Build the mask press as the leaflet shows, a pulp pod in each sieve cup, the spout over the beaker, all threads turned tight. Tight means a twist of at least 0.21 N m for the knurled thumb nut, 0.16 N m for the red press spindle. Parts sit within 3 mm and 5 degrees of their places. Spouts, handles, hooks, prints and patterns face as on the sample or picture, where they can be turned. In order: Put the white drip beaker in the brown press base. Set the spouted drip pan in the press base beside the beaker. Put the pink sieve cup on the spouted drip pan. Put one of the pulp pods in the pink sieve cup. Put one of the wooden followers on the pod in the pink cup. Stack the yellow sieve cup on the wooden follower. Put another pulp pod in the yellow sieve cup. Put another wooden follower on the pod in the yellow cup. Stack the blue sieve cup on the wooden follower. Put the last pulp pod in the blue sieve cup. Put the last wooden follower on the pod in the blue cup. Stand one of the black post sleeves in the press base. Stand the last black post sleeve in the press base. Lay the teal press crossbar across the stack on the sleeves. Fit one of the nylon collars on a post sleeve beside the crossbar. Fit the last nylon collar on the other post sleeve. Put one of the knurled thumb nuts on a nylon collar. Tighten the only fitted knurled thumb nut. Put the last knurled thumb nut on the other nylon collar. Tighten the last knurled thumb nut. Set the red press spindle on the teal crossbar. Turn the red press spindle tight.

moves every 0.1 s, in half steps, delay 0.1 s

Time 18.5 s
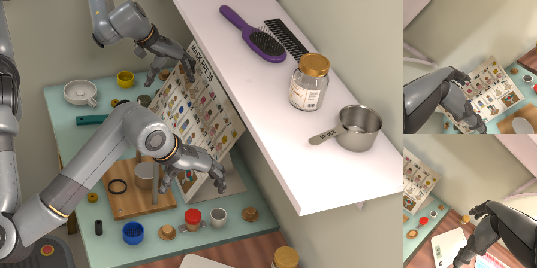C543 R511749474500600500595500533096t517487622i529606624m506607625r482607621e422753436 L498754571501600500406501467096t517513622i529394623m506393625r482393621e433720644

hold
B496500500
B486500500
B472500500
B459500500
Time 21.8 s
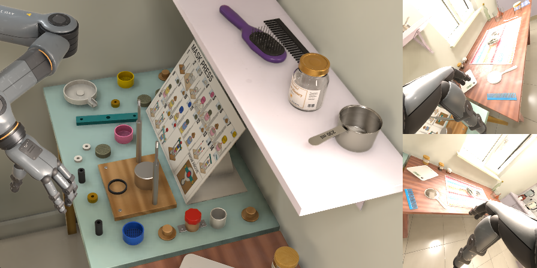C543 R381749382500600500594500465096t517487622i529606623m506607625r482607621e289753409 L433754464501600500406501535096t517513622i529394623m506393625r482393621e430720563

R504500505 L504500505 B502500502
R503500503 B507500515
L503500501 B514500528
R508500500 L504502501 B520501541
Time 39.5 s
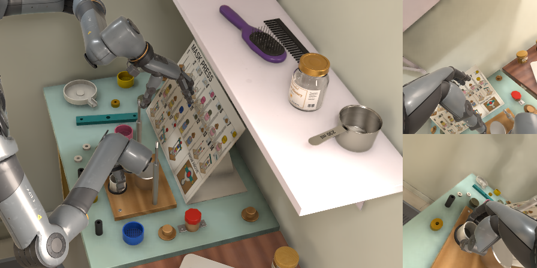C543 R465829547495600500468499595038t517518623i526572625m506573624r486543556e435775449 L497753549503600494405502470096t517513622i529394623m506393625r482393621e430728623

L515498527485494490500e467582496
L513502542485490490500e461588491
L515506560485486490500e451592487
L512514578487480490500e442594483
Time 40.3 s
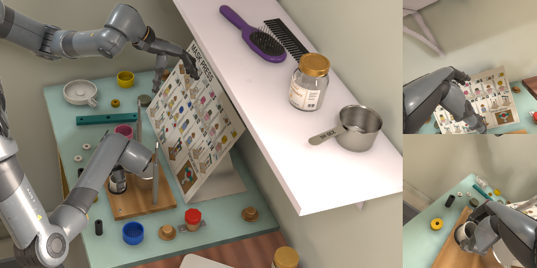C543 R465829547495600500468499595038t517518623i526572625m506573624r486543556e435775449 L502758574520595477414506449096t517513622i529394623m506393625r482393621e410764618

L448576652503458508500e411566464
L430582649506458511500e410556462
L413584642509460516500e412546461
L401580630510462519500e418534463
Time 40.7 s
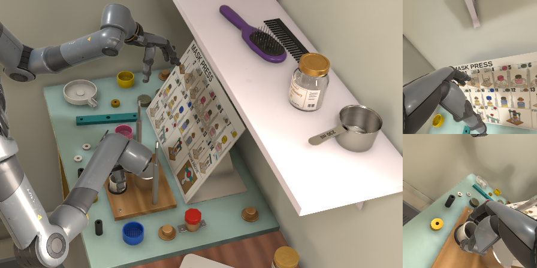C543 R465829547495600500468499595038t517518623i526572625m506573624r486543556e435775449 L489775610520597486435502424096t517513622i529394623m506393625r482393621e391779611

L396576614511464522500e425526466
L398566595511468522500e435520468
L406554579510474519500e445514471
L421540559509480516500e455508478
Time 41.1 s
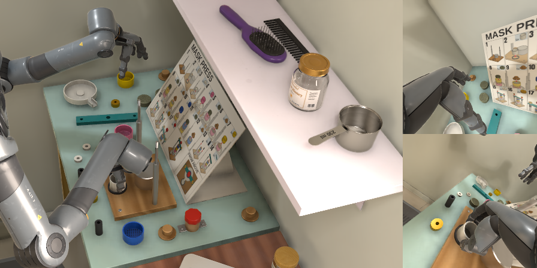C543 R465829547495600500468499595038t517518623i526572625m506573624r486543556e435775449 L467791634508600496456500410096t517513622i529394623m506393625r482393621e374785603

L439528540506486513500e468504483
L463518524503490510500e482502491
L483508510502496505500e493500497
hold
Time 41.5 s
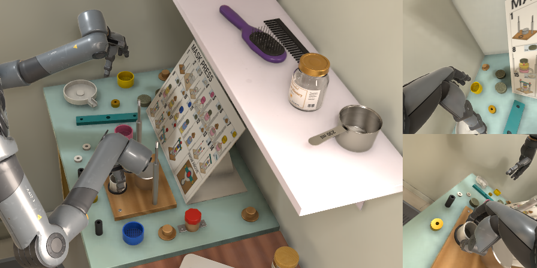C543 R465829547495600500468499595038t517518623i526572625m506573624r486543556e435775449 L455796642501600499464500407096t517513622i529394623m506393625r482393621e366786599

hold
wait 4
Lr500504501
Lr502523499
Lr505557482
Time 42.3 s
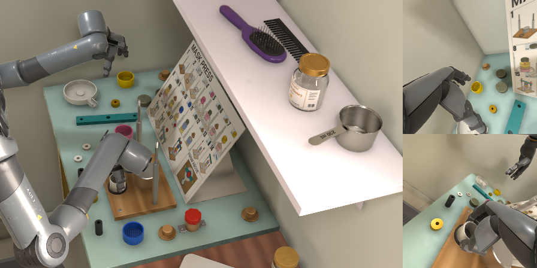C543 R465829547495600500468499595038t517518623i526572625m506573624r486543556e435775449 L455796643500600500465500407096t517513622i529394623m506393625r482394621e366786599

Lr505560457
Lr503540448
Lr500514462
Lr500502484
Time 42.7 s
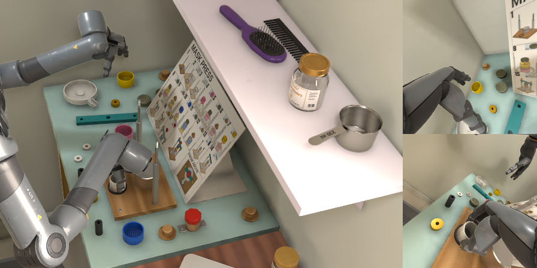C543 R465829547495600500468499595038t517518623i526572625m506573624r486543556e435775449 L455796643500600500465500407096t517513622i529394623m506393625r487458584e366786599

Lr500500495
Rt500508499i500496500m500496499 L500498500t500496501i500503501m500504500
Rt500502500i500499500m500499500 L496488499500498500500t500491502i499509501m500509500r500500499
Rt500499500i500501500m500501500 L486488499501494498500t500489501i499511501m500512500
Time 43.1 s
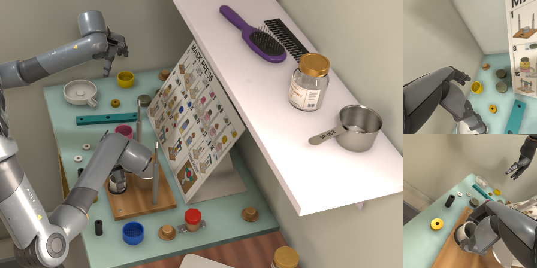C543 R465829547495600500468499595038t517518623i526572625m506573624r486543556e435775449 L455796643500600500464500407096t517512622i529394624m506394625r487460567e366786599

Rt500498500i500501500m500501500 L465516497501488498500t500488501i499512500m500512500
Rt500498500i500502500m500502500 L444546495502482501500t500488500i499511500m500512500
Rt500498500i500502500m500503500 L429564493500478500500t500488500i499512500m500512500
R500494500t500494500i501508500m500507500r500499502 L426570492500478500500t500488500i499512500m500512500e421492471
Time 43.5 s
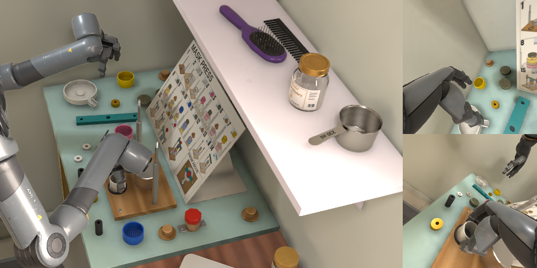C543 R465829547495600500468499595042t517516623i526574625m506575625r486543556e435775449 L448800642500600501472501404073t517498624i528409625m506408625r487460567e360787595

R498478499501500498500t500496500r500499505 L426572492500476500500t500488500i499511500m500512500e417484486
R499462497500502496500r500499505 L429572493502476501500t500489500i499512500m500512500e428482480
R503450486500504494500r500499505 L433570495500478500500t500491500i499512500m500512500e442484468
R508450469500510494500r500499505 L444562495500482500500t500491500i499512500m500512500
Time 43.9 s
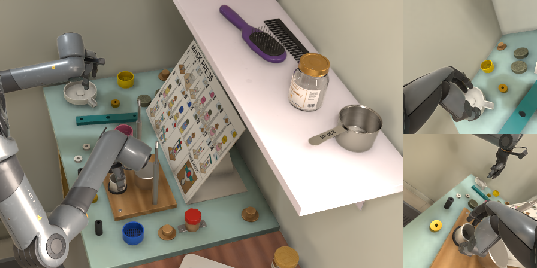C543 R465825547497600500469499595053t517512624i527582625m506581625r487542560e435775447 L433815640501600501489501401045t517484624i526423625m506423625r487460567e344784589

R517470440499520497500r500499505 L465550495t500491500i499506500m500511500
R526492418500530500500e453484440 L486536497499496502500t500490500i499506500m500505500
R531504407500534500500r500499502e442480436 L496520499t500499499i500502499
R533506406500534500500e444476441 Lt501490497i499509498m500506498r500500499
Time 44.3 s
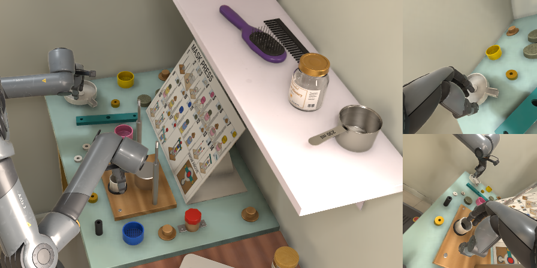C543 R469818535500600500482500598054t516511623i527582625m506582625r487541566e429771437 L424826640501600500498500400022t517474624i525434625m506436625r487460567e337782584

R539504412500532500500e454476454 Lt500498500i500502500m500502500r500500501
R547504420499534502500 Lt500491498i500503499m500504498r500500499
R560502431497534501500 Lt501482494i499507497m500508496r500500497
R571500442498534499500 Lt499501501i500498501m500498501r500499500
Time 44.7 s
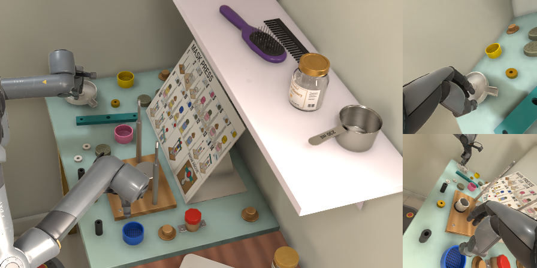C543 R476819518500600501504499600054t516511623i527582625m506582625r487540567e419767427 L424827639500600500498500400013t518468623i525440624m506439624r487460567e338782584

R577498453500532500500 L502500501t500499500i500501500m500500501r500499500
R573498462500528500500 Lt499511504i500494502m500494503r500500502
R556498473498522499500
R535500484498514499500
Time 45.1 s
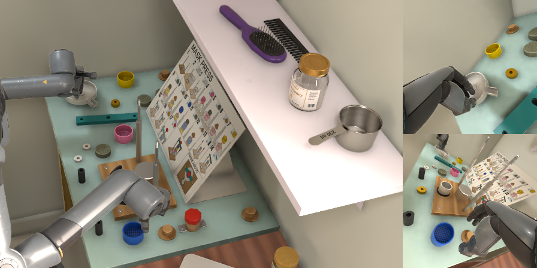C543 R491819506499600500528500596054t516511623i527582625m506582625r487540567e419766426 L424827639500600500498500400007t517463622i525441624m506440624r487459566e338782584

R516500493
R503500499501502498500
hold
hold
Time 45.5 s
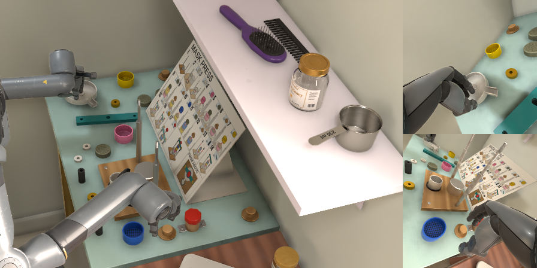C543 R497819503500600500537500593054t516511623i527582625m506582625r487540567e420766427 L424827640500600500498500400015t517469624i525438624m506438625r487460566e338782584

R500500500 L502514501
L502530501502502501500
L502534501
L500530500
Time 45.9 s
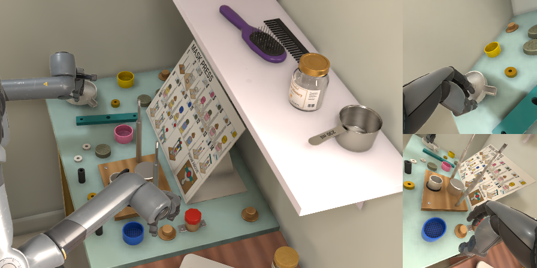C543 R497819503500600500537500593054t516511623i527582625m506582625r487540567e420766427 L425830640500600500498500400015t517469624i525437624m506438625r487460566e338782584

L500518500
hold
hold
hold
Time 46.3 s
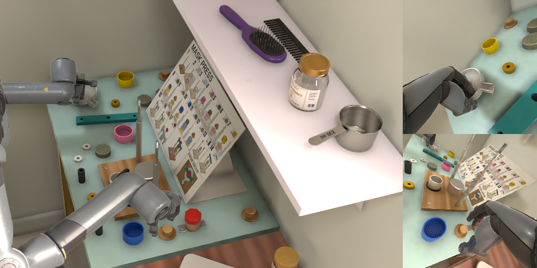C543 R497819503500600500537500593054t516511623i527582625m506582625r487540567e420766427 L425834640500600501497501400015t517469624i525437624m506438625r487460566e338782584

Lt500494500i500504500m500505500
hold
Li500504500m500505500
Lt500495500i500505500m500505500
Lt500495500m500505500
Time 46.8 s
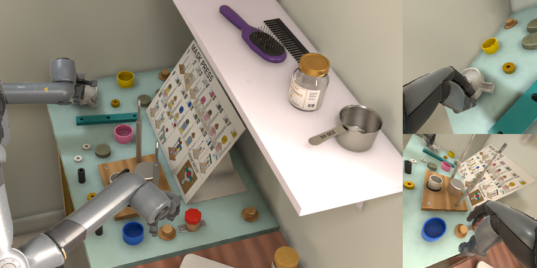C543 R497819503500600500537500593054t516511623i527582625m506582625r487540567e420766426 L425834640500600501497501400005t517463624i525441624m506443625r487460566e338782584

Lt500495500i500505500m500506500
Lt500500499i500505500m500500499
Lt501495498i500502499m500502498
Lt501490496i500503498m500504497r500500498
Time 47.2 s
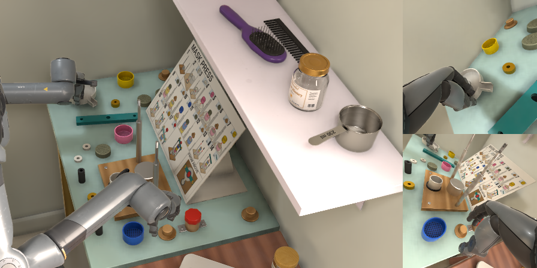C543 R497819503500600500537500593054t516511623i527582625m506582625r487540567e420766426 L425834640500600501497501400002t516463624i524445625m506445625r487460566e338782584

Lt502486496i500503498m500506498r500500497
L496500500500508500500t501488496
L489500500500522500500r500500497
L485500500499532497500i500505498r500500497
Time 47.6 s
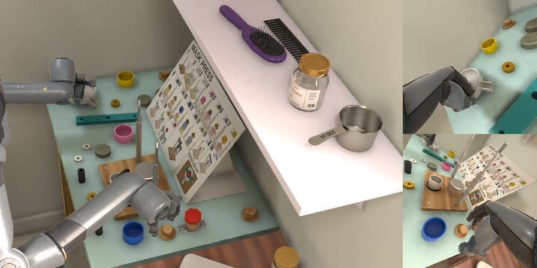C543 R497819503500600500537500593054t516511623i527582625m506582625r487540567e420766426 L424834640500600501493501400000t517461624i524444625m506446625r487460564e337782585

L484500502499536497500e448470527
L483500504500536500500r500500497
L485500505500536500500
L487500506500534500500
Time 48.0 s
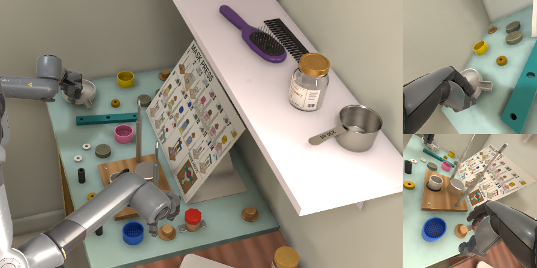C543 R497819503500600500537500593054t516511623i527582625m506582625r487540567e420766426 L421834640500600501467501406000t517461624i524444624m506446625r487460560e327776589

L486500507498534499500r500499498
L486500509498534499500
L486500509500536500500
L487500510500536500500r500499498e469454546
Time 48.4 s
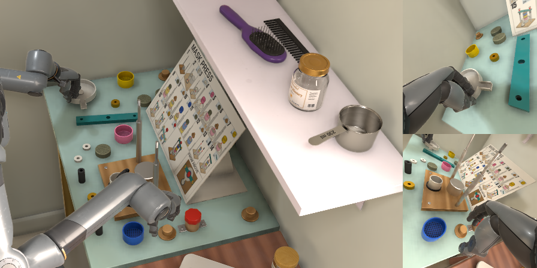C543 R497819503500600500537500593054t516511623i527582625m506582625r487540567e420766426 L418834642501600500447501415000t517461623i524444624m506446625r487459558e319769596

L487500510498534499500e472452549
L489500511498534499500e478452549
L489500511500536500500
L488500513500536500500
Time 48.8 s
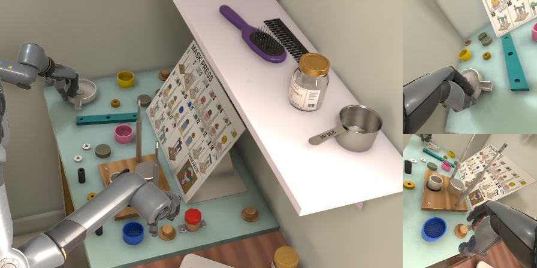C543 R497819503500600500537500593054t516511623i527582625m506582625r487540567e420766427 L415834644501600500427501432000t517461623i524444624m506446625r487458556e313759606

L490500513498534499500
L494500510498526499500
hold
L500500500500500500500
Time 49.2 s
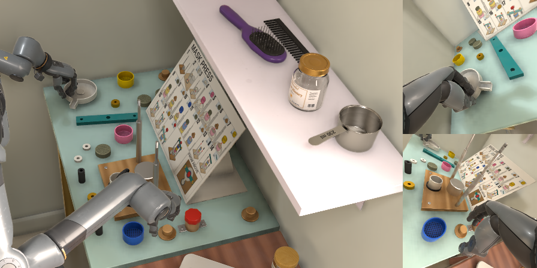C543 R497819503500600500537500593054t516511623i527582625m506582625r487540567e420766427 L414834646501600500413501451000t517461623i524444624m506446625r487458556e311749616

hold
hold
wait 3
Le498514484
Le497532460
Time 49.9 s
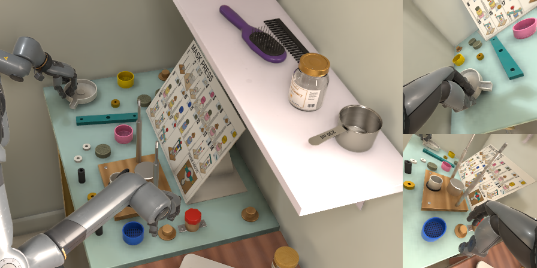C543 R497819503500600500537500593054t516511623i527582625m506582625r487540567e420766427 L414834646501600500413501451000t517461623i524444624m506446625r487458556e312749616

Le499544444
Le504546437
Le509546435
Le515546435
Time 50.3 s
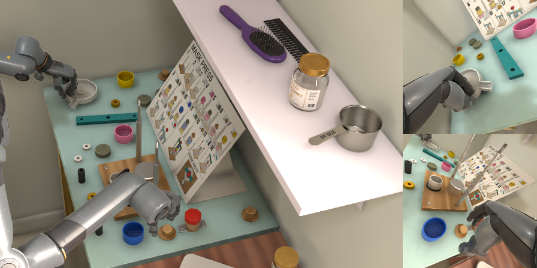C543 R497819503500600500537500593054t516511623i527582625m506582625r487540567e420766426 L414834646501600500413501451000t517461623i524444624m506446625r487458556e311758605

L499500502e520546433
Le527546431
L498500499e531542433
Le523526458
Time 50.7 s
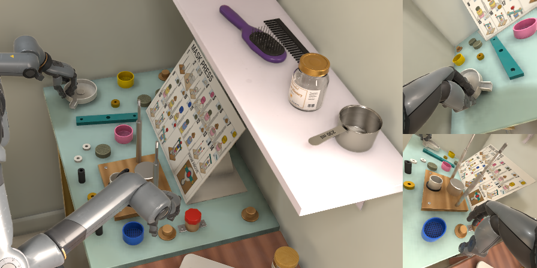C543 R497819503500600500537500593054t516511623i527582625m506582625r487540567e420766427 L414834646501600500413501451000t517461623i524444624m506446625r487458556e316767591

hold
hold
hold
hold
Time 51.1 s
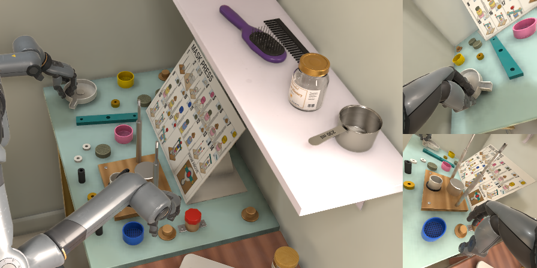C543 R497819503500600500537500593054t516511623i527582625m506582625r487540567e420766427 L414834646501600500413501450000t517461623i524444624m506446625r487458556e318770585

Lt500493498i500504499m500503499r500499500
Lt500498500i500501500m500501500r500499500
Lt500501500i500499500m500499500r500501500
Lt500501500i500498500m500498500r500501500
Lt500502500i500498500m500498500
Lt500502500i500497500m500497500
Lt500506500i501495500m500494500r500500502
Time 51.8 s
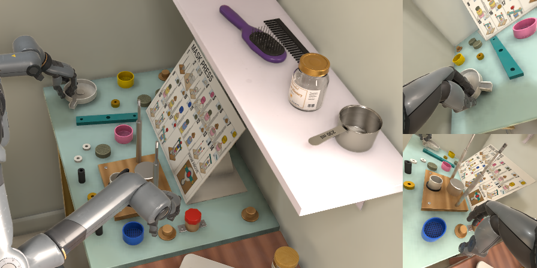C543 R497819503500600500537500593054t516511623i527582625m506582625r487540567e420766427 L414834646501600500413501450004t517463624i524442625m506444625r487458556e318770586

Li500496500r500501505
Lr500501505
Lr500501506
L500496500r500501506
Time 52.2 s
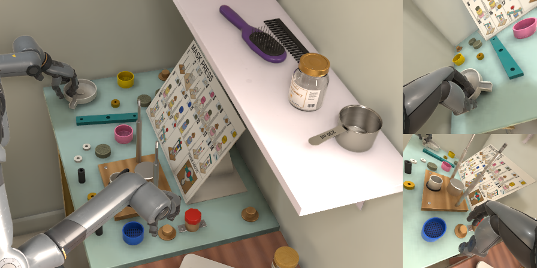C543 R497819503500600500537500593054t516511623i527582625m506582625r487540567e420766427 L414834646501600500413501450014t517468624i525438625m506438625r487459560e318770586

L500484500
L500472500
L500468500
L500472500
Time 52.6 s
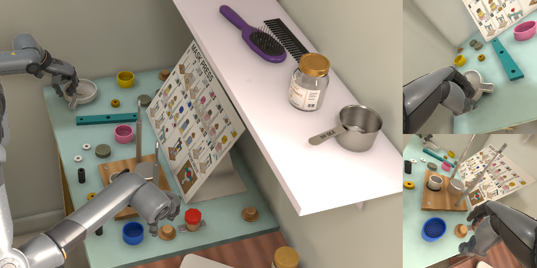C543 R497819503500600500537500593054t516511623i527582625m506582625r487540567e420766427 L414831646501600500413501450014t517469624i525438625m506438625r487460566e318770586

L500484500
L500494500
hold
hold
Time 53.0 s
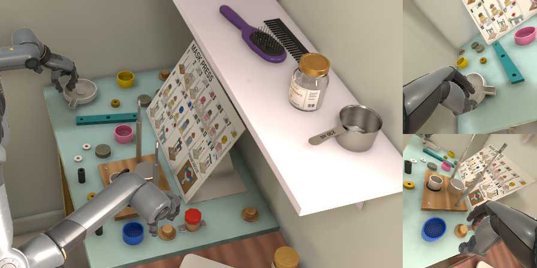C543 R497819503500600500537500593054t516511623i527582625m506582625r487540567e420766427 L414827646501600500413501450015t517469624i525438625m506438625r487460566e317769586

Li500499500
Lt500509501i501487501m500494500r500500502
Lt499532501i504463498m500474500r500498516
Lt500555491i506444488m500450493r498470543
Lt501555485i505450484m500445487r495433544
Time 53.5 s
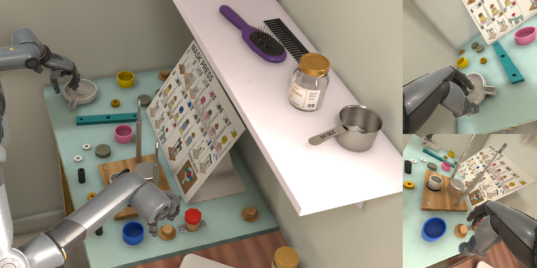C543 R497819503500600500537500593054t516511623i527582625m506582625r487540567e420766427 L414827646501600500413501450051t516486626i527415625m506423626r487460575e317769586

Lt501539483m500457483r493418523
Lt501520487i502484489
Lm500489492r497472491
Lt500505495m500495497r499486492
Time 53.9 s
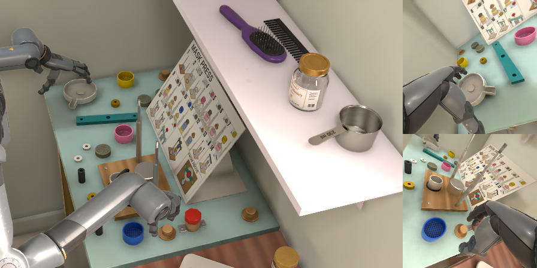C543 R497819503500600500537500593054t516511623i527582625m506582625r487540567e420766427 L414827646501600500413501450096t517534609i531373608m506372609r481379610e317769586

Lr499492495
R500502500 L500502500
Re499494502 Le505494498
Re498486506 Le508486497
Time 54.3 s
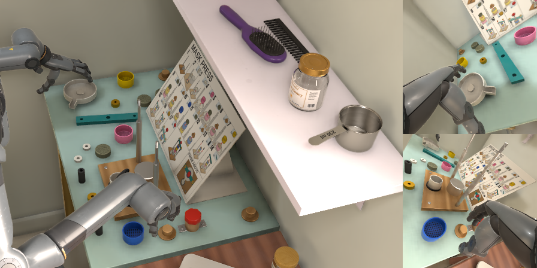C543 R497819503500600500537500593054t516511623i527582625m506582625r487540567e420766427 L414827646501600500413501450096t517537607i532370606m506369608r480370604e317769586

Re497478507 Le508478497
Re497474507 Le510474497
Re497472507 Le510472497
Re496474509 Le510474497
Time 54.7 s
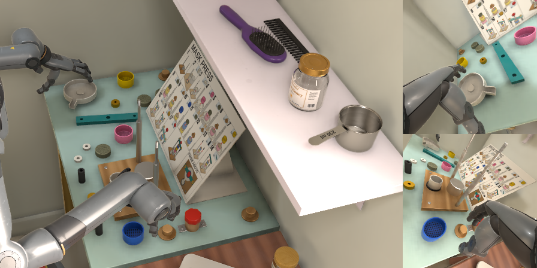C543 R497819503500600500537500593054t516511623i527582625m506582625r487540567e419762428 L414827646501600500413501450096t517537607i532370606m506369608r480370604e318765586

R500498500e497478507 Le508476497
R500498500e498482506 L498500499e507482499
Re499490504 L500498500e504490500
Le503498499
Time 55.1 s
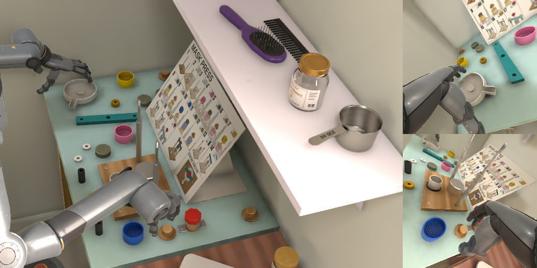C543 R497819503500600500537500593054t516511623i527582625m506582625r487540567e419757429 L413827646501600500413501450096t517537607i532370606m506369608r480370604e320760585

hold
hold
hold
L502488501t500498501i500502502m500503502r500502502
L507478505500498500500t500494505i499507507m500508507r501507507
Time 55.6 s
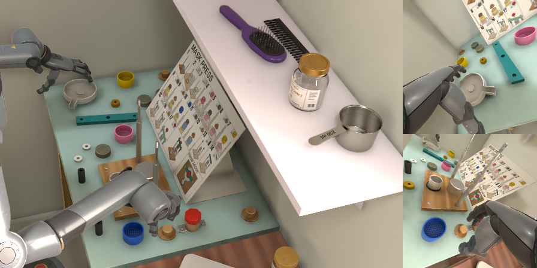C543 R497819503500600500537500593054t516511623i527582625m506582625r487540567e419757430 L414827646501600500413501450096t517537607i532370606m506369608r480370604e320759585

L525480514502494501500t500489509i499511510m500512510r501511510
L542490525502490501500t500495506i500501500m500501500r501505505
L550500531500488500500t500494504i500504502m500503501r501506504
L546510529500488500500t500499501i500504502m500503502
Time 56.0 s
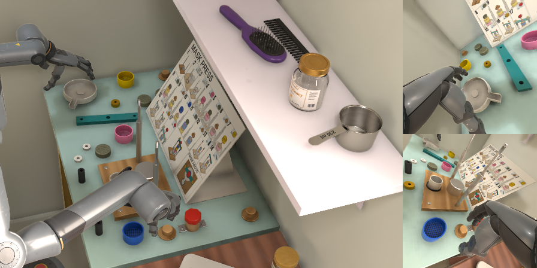C543 R497819503500600500537500593054t516511623i527582625m506582625r487540567e419757430 L418824649501600501415501447096t517528614i531378614m506378615r480378612e324762586

L529518518500492500500i500501501m500501501
L510522506t499498501i500501501m500501500
L500514500t500501500i500500501m500502502
Lt499500500i500499500m500500501
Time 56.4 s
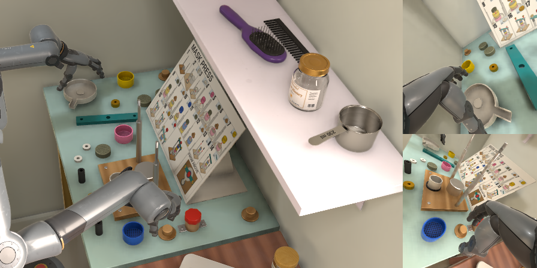C543 R497819503500600500537500593054t516511623i527582625m506582625r487540567e419757430 L425827653501600500419501442096t517527615i531379614m506378615r481381613e332767588

Lt500499501i500501501m500501501
Lt500500499i500503502m500502501
Li500503501m500501500
Lt500497501i500504502m500502501
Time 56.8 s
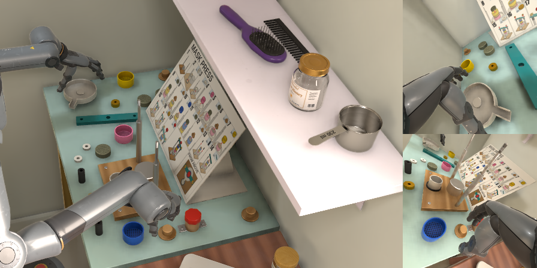C543 R497819503500600500537500593054t516511623i527582625m506582625r487540567e419757430 L425828653501600501418501442096t517526616i531381615m506380616r481381614e332767588

Lt500501499i500501500m500499500
Lm500500501
L500502500i500499500
L500512500
L500522500m500501500
L502526501
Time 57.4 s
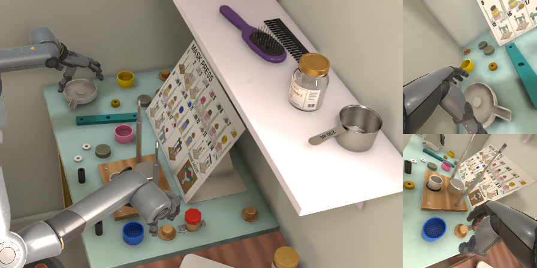C543 R497819503500600500537500593054t516511623i527582625m506582625r487540567e419757430 L425829653501600501418501442096t517524616i530382616m506380617r481381614e332767588

L500528500
L500526500
L500524500
L500516500
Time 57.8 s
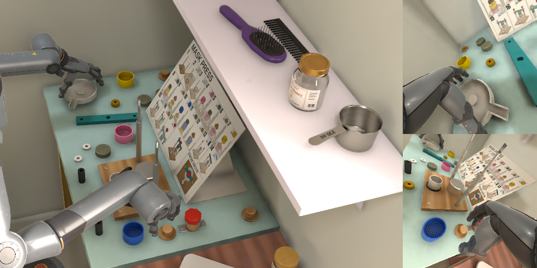C543 R497819503500600500537500593054t516511623i527582625m506582625r487540567e419757430 L425834653501600500418501442096t517523617i530382616m506381617r481381614e334768588

hold
hold
hold
Lt500495502i499505503m500504503r500504503
hold
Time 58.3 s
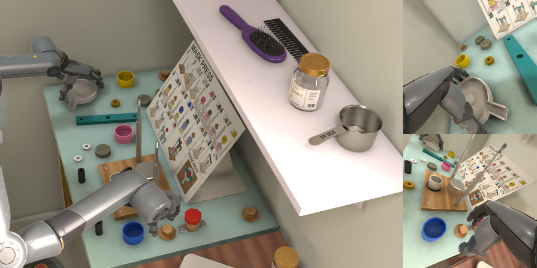C543 R497819503500600500537500593054t516511623i527582625m506582625r487540567e419757430 L425836653501600501418501442096t517523617i530382616m506381617r481381614e334768588

Li499505503m500505503r500504503
L500500500500502500500t500498501i500504503m500505503r501505503
Lt500499501i500504503m500505503r501505503
Li499505503m500504503r501505503
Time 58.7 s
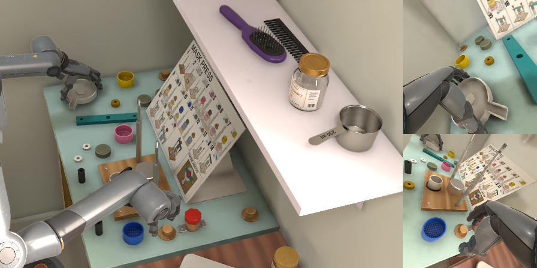C543 R497819503500600500537500593054t516511623i527582625m506582625r487540567e419757430 L425836653501600501418501443096t517518619i530388620m506387621r481387618e334768588

Li499507503m500505503r500505503
Lt500495503i499506503m500505502r500505502
Lt500498501i500501500m500506501r501505501
Lt500499500m500505500r500505500
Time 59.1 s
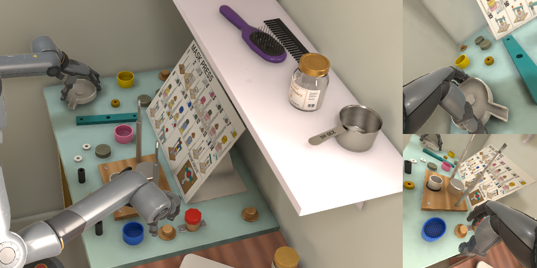C543 R497819503500600500537500593054t516511623i527582625m506582625r487540567e419757430 L425836653501600501418501443096t517519620i529392623m506393625r482393621e334768588

Lm500505500r500505500
Lt500497501i500501501m500501500r500505500
Lt500490504i500505502
Lt500485505i500507503m500502501
